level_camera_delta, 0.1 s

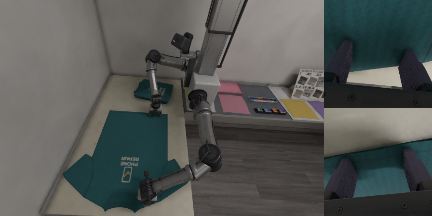R 5 919 799, 0 100 -1, 100 0 -5, 70. L -18 917 189, 0 100 0, 100 0 -4, 70. Base. Camera 935, 5 72 69, 100 -7 0

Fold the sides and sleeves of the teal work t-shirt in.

R500503500 L500501499
